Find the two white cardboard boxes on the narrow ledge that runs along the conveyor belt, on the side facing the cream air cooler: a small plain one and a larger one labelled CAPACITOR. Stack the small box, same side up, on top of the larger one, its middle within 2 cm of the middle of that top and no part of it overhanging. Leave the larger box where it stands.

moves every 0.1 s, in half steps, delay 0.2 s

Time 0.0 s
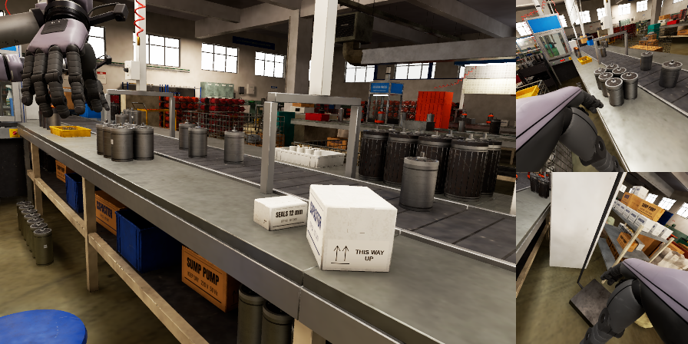C511 R434505391519598502512500401096t515488623i526605624m505606625r484606622l460602603e354485380 L359511588531592525556503417096t515512623i526395624m505394625r484394622l460398603e306482493

hold
B505501502
B518504505
B534507510
B545509513
B547509514
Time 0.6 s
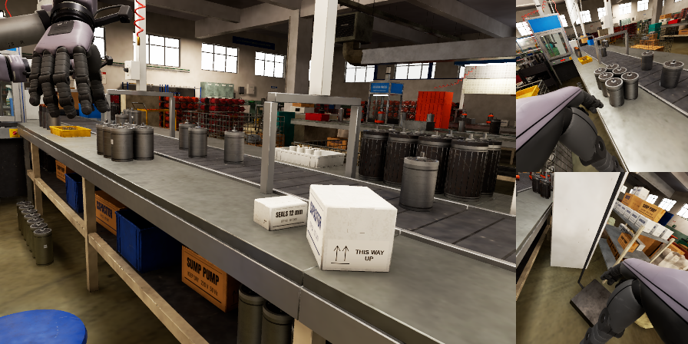C511 R436505395519598502513500401096t515488623i526605624m505606625r484606622l460602603e355485382 L360512591531592525556503417096t515512623i526395624m505394625r484394622l460398603e307482495

B540508511
B525505507
hold
hold
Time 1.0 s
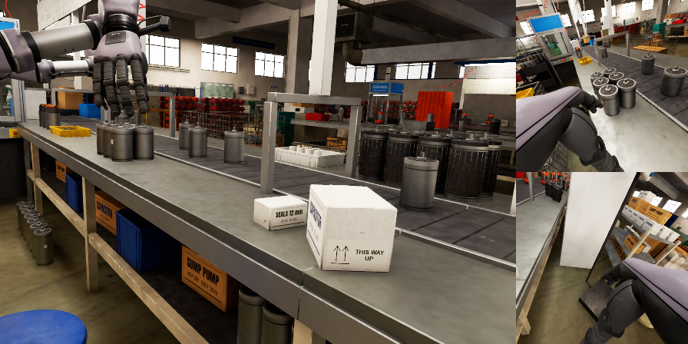C511 R450505415519598503516500401096t515488623i526605624m505606625r484606622l460602603e370485400 L367511609530592526559503420096t515512623i526395624m505394625r484394622l460398603e317482511

hold
hold
hold
hold
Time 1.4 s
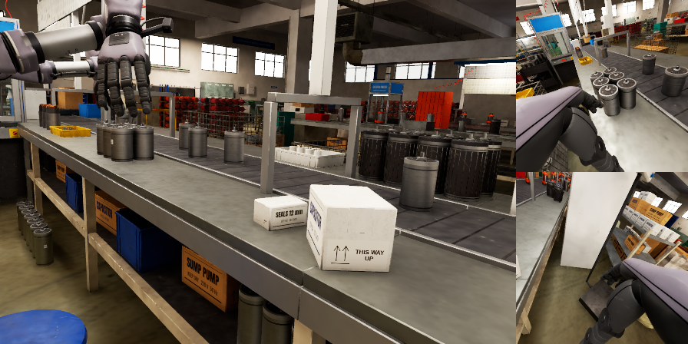C511 R449505414519598503516500401096t515488623i526605624m505606625r484606622l460602603e370485400 L366511608530592526559503420096t515512623i526395624m505394625r484394622l460398603e317482511

hold
R500506500 L500506500
R500518500e500518500 L500518500e500518500
R500530500e500534502 L500532500e500534500
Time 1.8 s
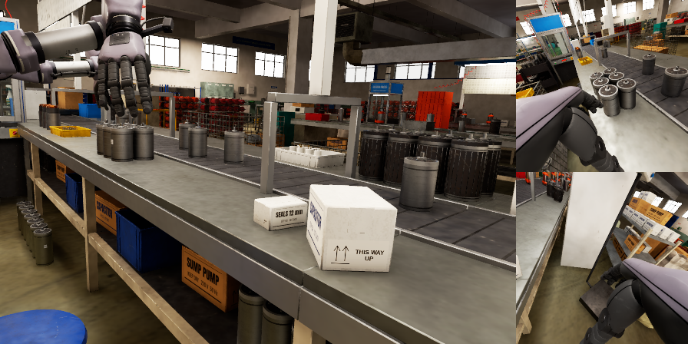C511 R449505414519598503516500401096t515488623i526605624m505606625r484606622l460602603e370485400 L366511608530592526559503420096t515512623i526395624m505394625r484394622l460398603e317482510

R500542500e500544500 L500544500e500544500
R500552500e498542498 L500550500e500544498
R500554500e497544496 L500552500e500544498
R500548500e500544498 L500548498e500544500
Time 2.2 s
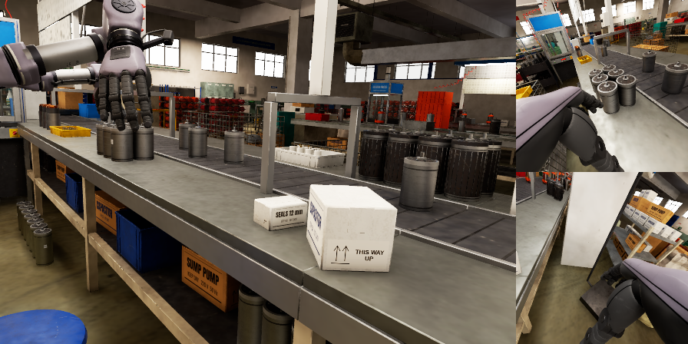C511 R449512414519598503516500401096t515488623i526605624m505606625r484606622l460602603e370490400 L366519608530592526559503420096t515512623i526395624m505394625r484394622l460398603e317487511

R500540500e500542500 L500542500e500542500
R500542500e500542500 L500542500e500542500
R500544500e500544500 L498544500e500544500
R500544500e500544500 L500542500e500544500
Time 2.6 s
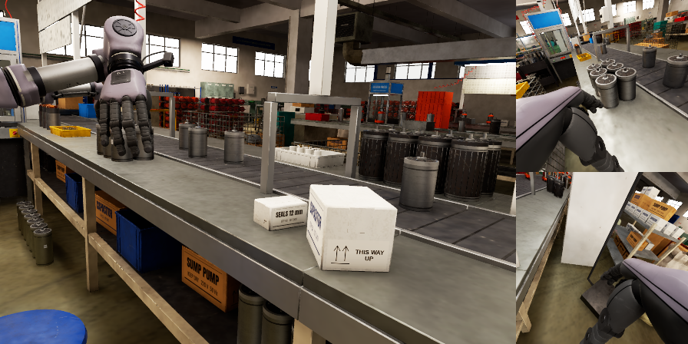C511 R449522414519598503516500401096t515488623i526605624m505606625r484606622l460602603e369499399 L366529608530592526559503420096t515512623i526395624m505394625r484394622l460398603e317496510

R500542500e500544500 L500542500e500544500
R500542500e500544500 L500542500e500544500
R500540500e500542500 L500542500e500542500
R500542500e500542500 L500542500e500542500
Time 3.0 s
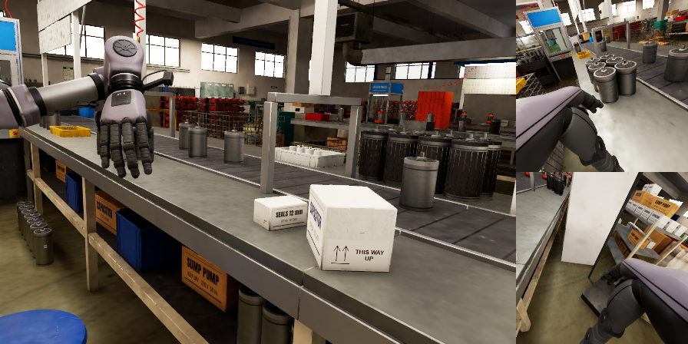C511 R449532414519598503516500401096t515488623i526605624m505606625r484606622l460602603e369511399 L366539608530592526559503420096t515512623i526395624m505394625r484394622l460398603e317507510

R500542500e500542500 L500542500e500542500
R500540500e500542500 L500540500e500542500
R500532500e503542504 L500532500e500542502
R500522500e505534503 L500520500e500534502
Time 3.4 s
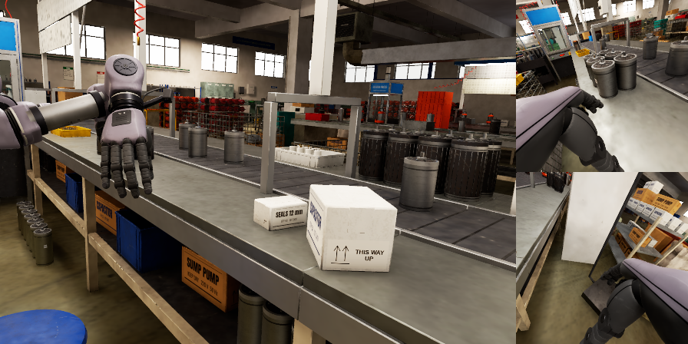C511 R449540414519598503516500401096t515488623i526605624m505606625r484606622l460602603e369517399 L366546608530592526559503420096t515512623i526395624m505394625r484394622l460398603e317514510

hold
hold
R500500500
hold
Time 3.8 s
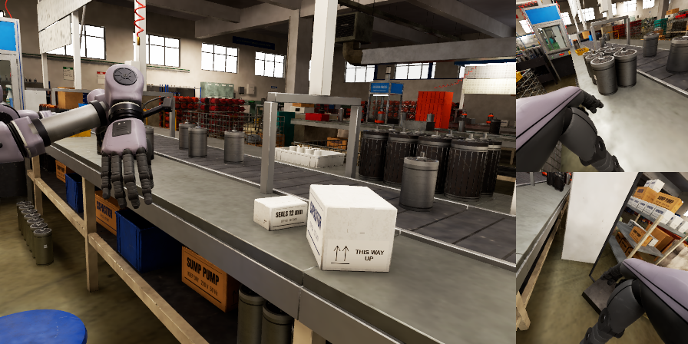C511 R449543414519598503516500401096t515488623i526605624m505606625r484606622l460602603e370524400 L366550608530592526559503420096t515512623i526395624m505394625r484394622l460398603e317520511

L500502500
R505498503500500498500
R512494512501498494500
R527488526504494489500
R543482541507492483500
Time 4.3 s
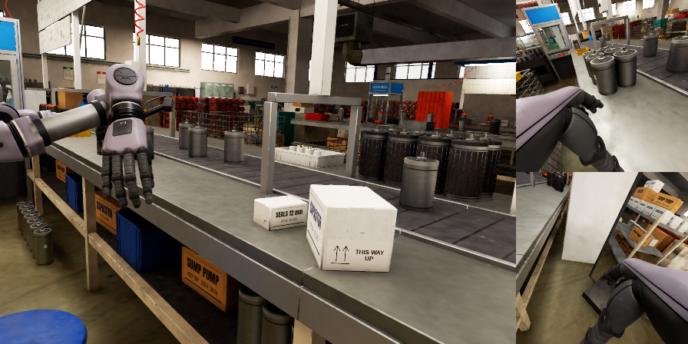C511 R450543415520598503516500401096t515488623i526605624m505606625r484606622l460602603e370524400 L366550608530592526559503420096t515512623i526395624m505394625r484394622l460398603e317520511

R559478553508490476500
R567482562510488472500
R572486569511486470500
R575490571511486470500
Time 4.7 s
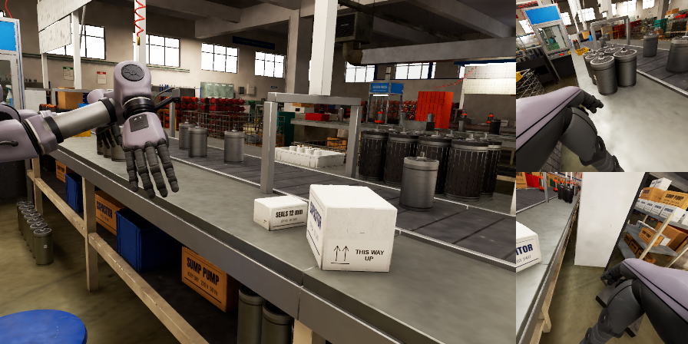C511 R462538426535593510524502403096t515488623i526605624m505606625r484606622l460602603e374524408 L366550608530592526559504420096t515512623i526395624m505394625r484394622l460398603e317520511

R577494570511488470500
R577502570512488472500
R579508570511486470500
R578512568511486470500
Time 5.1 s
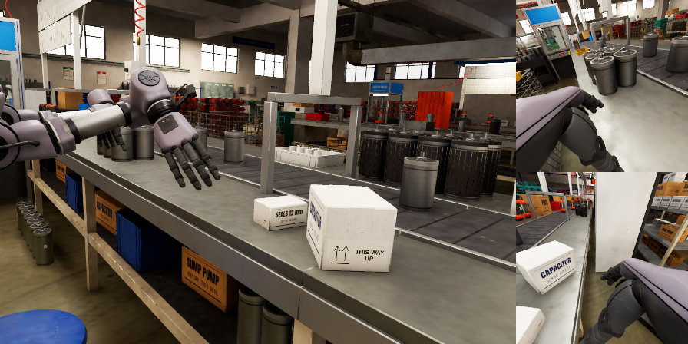C511 R476537439549585520532503405096t515488623i526605624m505606625r484606622l460602603e378524414 L366550608530592526559504420096t515512623i526395624m505394625r484394622l460398603e317520511

R576518566511486470500
R571522561509488470500
R563524552510488472500
R554526544508490476500
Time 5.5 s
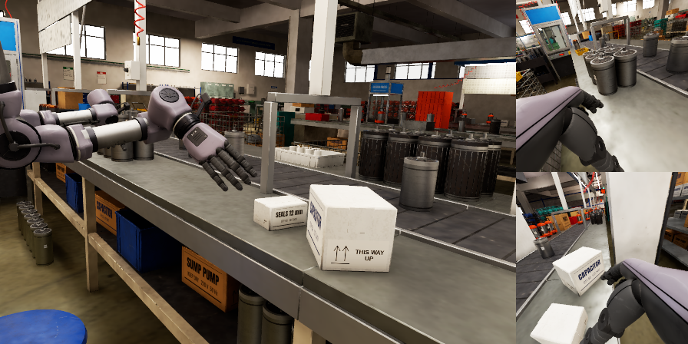C511 R494540455565569532542502409096t515488623i526605624m505606625r484606622l460602603e387523418 L366550608530592526559504420096t515512623i526395624m505394625r484394622l460398603e317520511

R541520530507492483500
R528516522506494487500
R516512513505494491500
R507508505
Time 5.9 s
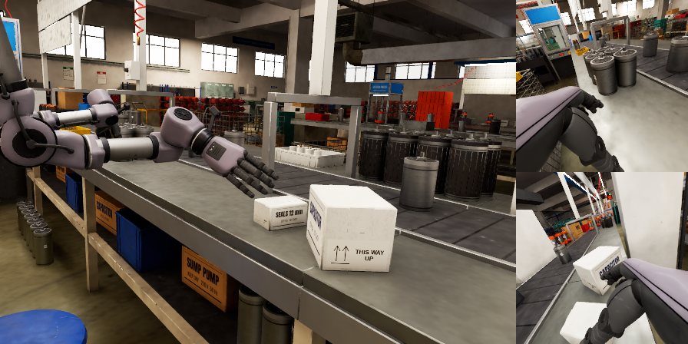C511 R503543462571559538547500412096t515488623i526605624m505606625r484606622l460602603e392522419 L366550608530592526559504420096t515512623i526395624m505394625r484394622l460398603e317520511

hold
hold
hold
R506512499
R514524502
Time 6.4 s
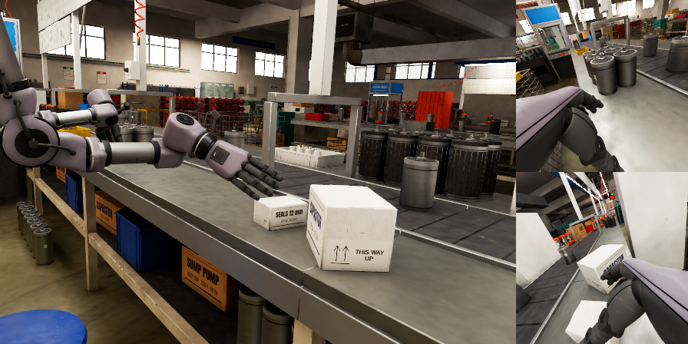C511 R505544463572557540549500413096t515488623i526605624m505606625r484606622l460602603e393522419 L366550608530592526559503420096t515512623i526395624m505394625r484394622l460398603e317520511

R523536506
R528546512
R529548513500502500500
R526544512
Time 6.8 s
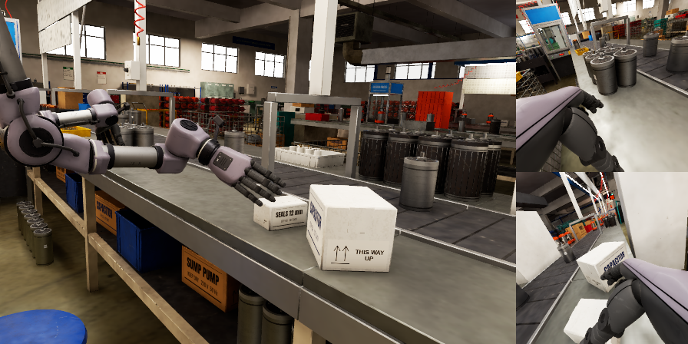C511 R507549464572557540549500413096t515488623i526605624m505606625r484606622l460602603e396522419 L366550608530592526559503420096t515512623i526395624m505394625r484394622l460398603e317520511

R522538511500500500500
R516530510
R512522508
R509516505
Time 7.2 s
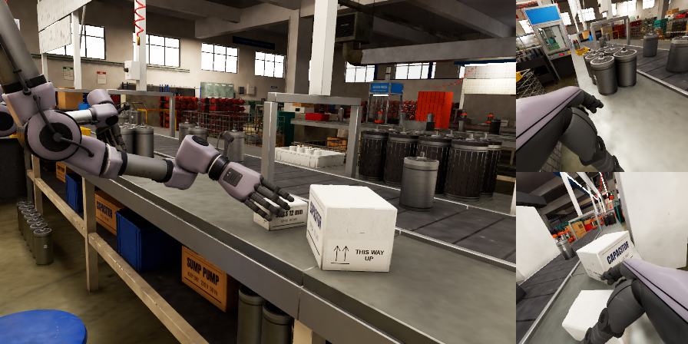C511 R513558466572557540548500412096t515488623i526605624m505606625r484606622l460602603e403520422 L366550608530592526559504420096t515512623i526395624m505394625r484394622l460398603e317520511

R504508501
R502502500
hold
hold
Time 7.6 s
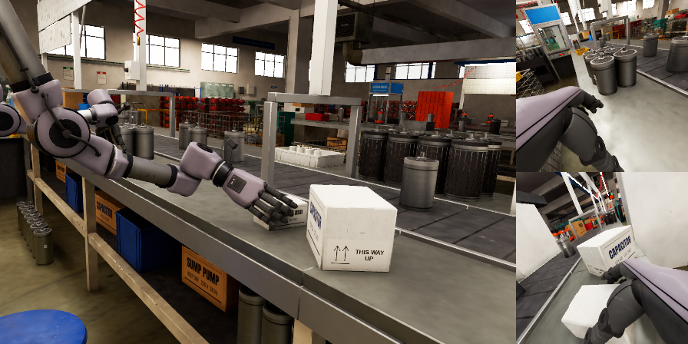C511 R515561467572557540549500413096t515488623i526605624m505606625r484606622l460602603e406518424 L366550608530592526559503420096t515512623i526395624m505394625r484394622l460398603e317520511

R500500500t500502501i500499501m500498500r500498500l500499501
Rt500505501i500495501m500495500r500495500l501497502
Rt500504501m500495500
Rt500504501i500497500m500495500r500495500
Rt500506500i500501499m500495500r500495500l501496502
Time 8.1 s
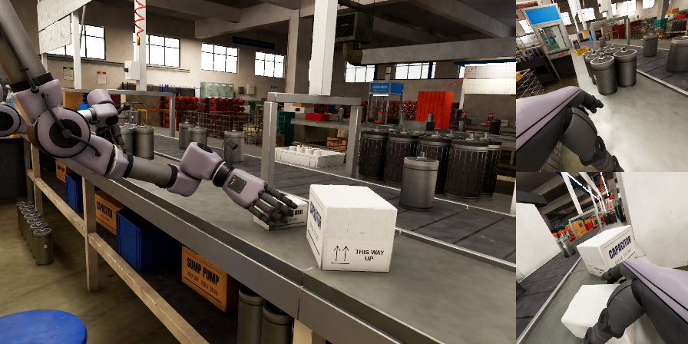C511 R515561467572557540549500413096t515490624i526602625m505604625r484604622l461601604e406518424 L366550608530592526559503420096t515512623i526395624m505394625r484394622l460398603e317520511

Ri500503498m500495500r500495500l501496502
Rt500504500m500495500r500495500l501496502
Rt500505500i501508498m500495500r500495500l500501500
Rt500505500m500495500r500495500
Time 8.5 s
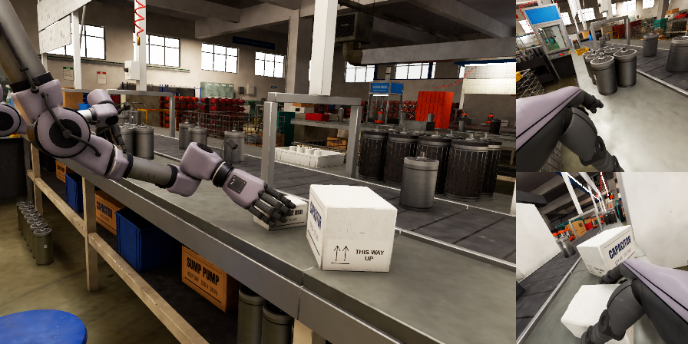C511 R515561467572557540549500413084t515497624i525596627m505598625r485597622l462596606e406518424 L366550608530592526559503420096t515512623i526395624m505394625r484394622l460398603e317520511

Rt500505500m500495500r500495500
Rt500501500m500499500r500499500l500499500
Rt500515501i500493502m500496500l500498501
Rt501531499i499485504m500493500r500499500l500498501
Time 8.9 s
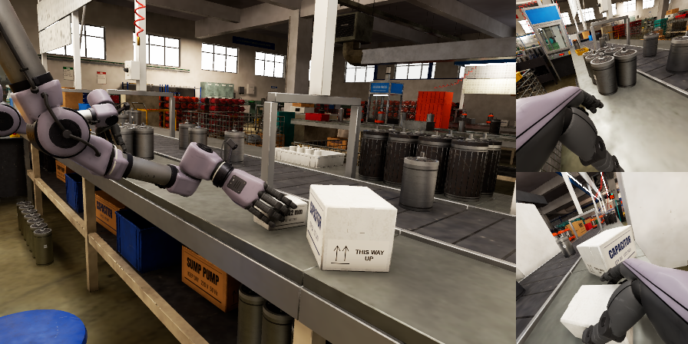C511 R515561467572557540549500413082t515500624i526603625m505593625r485592622l462596606e406518424 L366550608530592526559503420096t515512623i526395624m505394625r484394622l460398603e317520511

Rt502543494i499479503m500489499r500497500l500497501
Rt501539494i499485502m500487499r500493500l500497501
Rm500485499r501492500l500498501
R500498500i499486502l499500500
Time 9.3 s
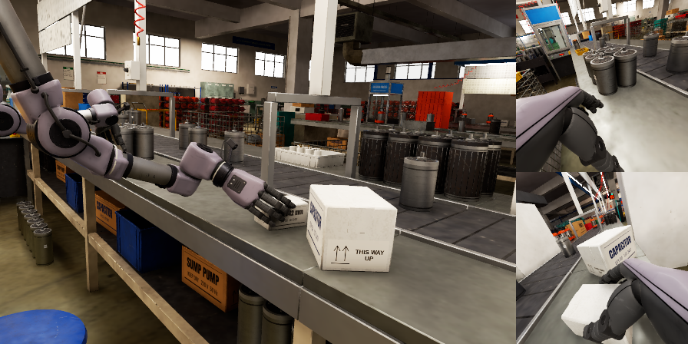C511 R515561468572557540549500413073t516506625i525594627m505594625r485593621l462594607e406518424 L366550608530592526559503420096t515512623i526395624m505394625r484394622l460398603e317520511

R500488500
R500472500l500497501
R502452498500496500500
R503434495500490500500r501492501l500496502
R507416491500482500500
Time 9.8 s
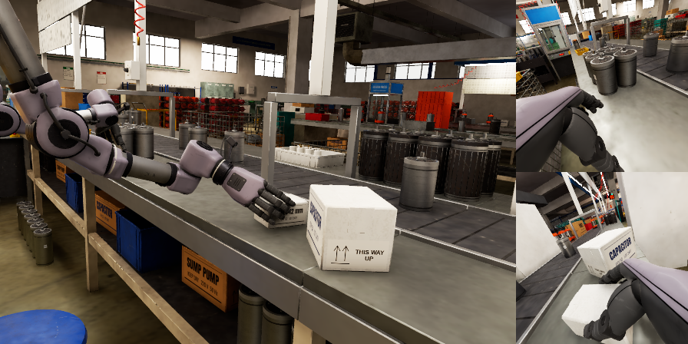C511 R515558467572557540549500413073t516505625i525594628m505593625r485593621l462595607e404519423 L366550608530592526559503420096t515512623i526395624m505394625r484394622l460398603e317520511

R510408484500474500500
R514410477500468498500
R517426471500466498500i500487501r500494500l500499501
R521438468500464500500
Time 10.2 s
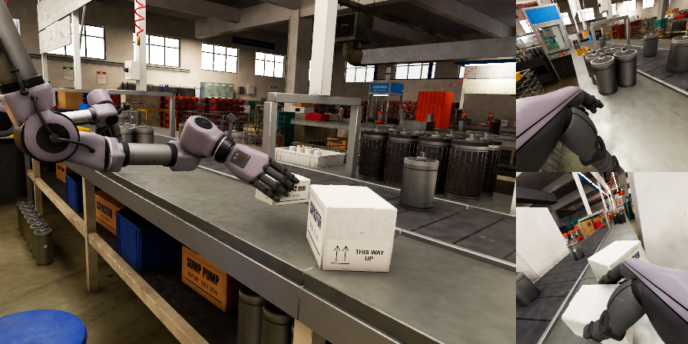C511 R516541466565557550561500421073t516505625i525594628m505593625r485592622l462594607e403521415 L366550608530592526559503420096t515512623i526395624m505394625r484394622l460398603e317520511

R525446465500462500500
R528454461500462500500t500538494i500487502l500496501
R530460459500462498500
R533468456500464500500
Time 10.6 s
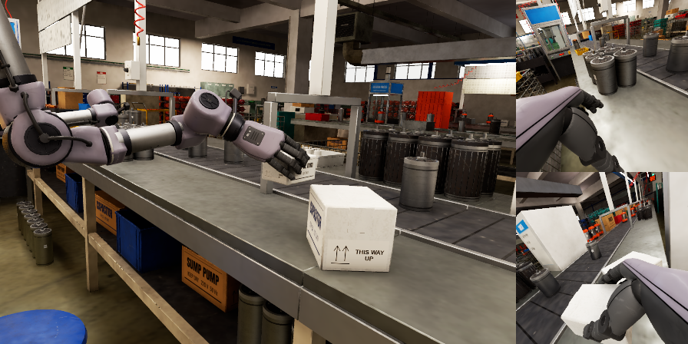C511 R519530460552557564577500437073t516505625i525593628m505593625r485592622l462594607e408520403 L366550608530592526559503420096t515512623i526395624m505394625r484394622l460398603e317520511

R537472451500464500500i500488501r501493500l500496502
R542476446500464500500
R547482440500464500500
R550488435500464500500i500489501l499498501
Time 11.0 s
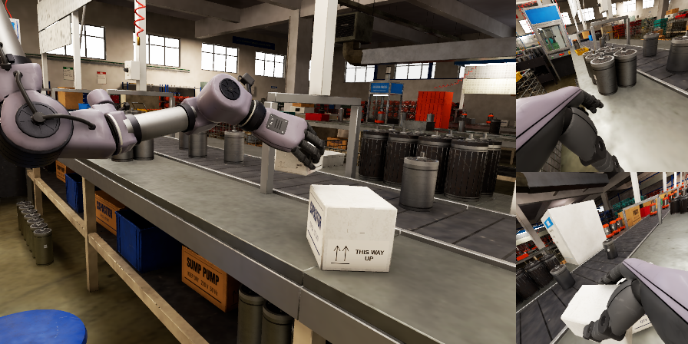C511 R526523451531557576593500463073t516505625i525593628m505592626r485592622l462593607e422510377 L366550608530592526559503420096t515512623i526395624m505394625r484394622l460398603e317520511

R556492432500466500500i500489501l499499500
R559498429500470500500
R563504427500474500500i500489501m500487498l499497501
R558506432500480500500i500489501r500494500l500496502
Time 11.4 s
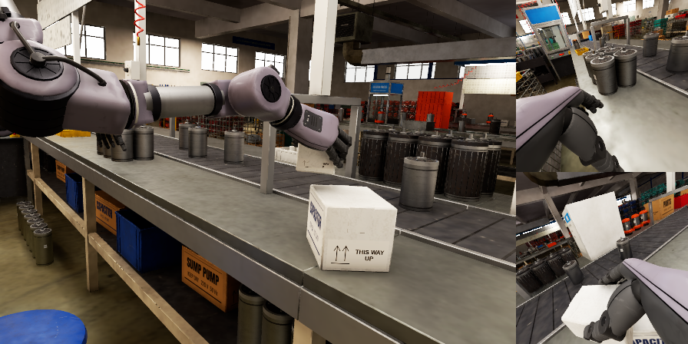C511 R534521440513557581599500485073t515504625i525593628m505592626r485592622l462594607e431498365 L366550608530592526559503420096t515512623i526395624m505394625r484394622l460398603e317520511

R548506445500488500500i500490501l500496501
R534510462i500490501m500488499r500495500l499497501
R524508474498498500500i500490501l498500500
R512504486i500489501r500494500l499499501
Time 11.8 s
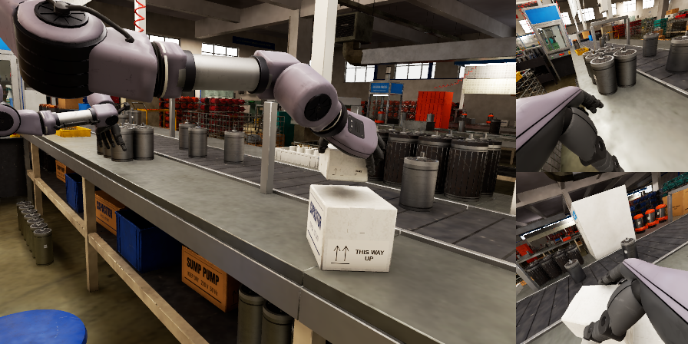C511 R546522426500556583600500501073t515504625i525592628m505592625r485592622l462593607e443486366 L366550608530592526559504420096t515512623i526395624m505394625r484394622l460398603e317520511

Ri500490501l498500500
Ri500490501l499498501
Ri500490501r500493500l499498500
R500500500i500490501l499497501
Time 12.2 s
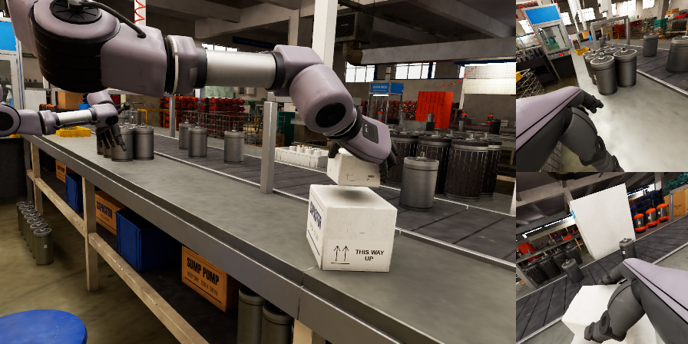C511 R548523424499557582600500501073t514505625i525593628m505592626r485592622l462595607e444486367 L366550608530592526559503420096t515512623i526395624m505394625r484394622l460398603e317520511

R500508500t503539494i500490501l498499500
R500520500i500490501l499497501
R500528500i500490501l499496502
R500528500i500490501l499497501
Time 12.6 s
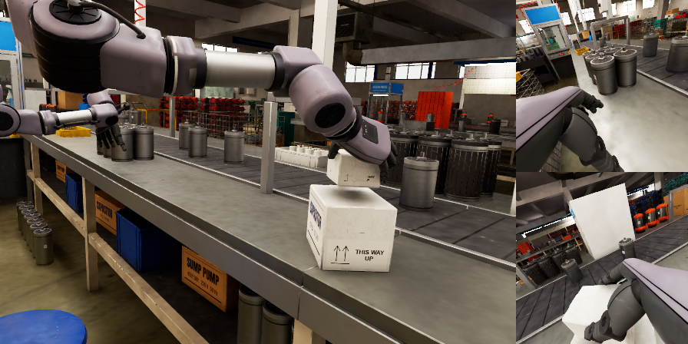C511 R548524424499557582600500501073t514505625i525593628m505592626r485592622l462595607e444486368 L366550608530592526559503420096t515512623i526395624m505394625r484394622l460398603e317520511

R500524500i500490501l499497501
R500516500i500490501l498500500
R500510500i500490501l498498501
Ri500490501l499497501
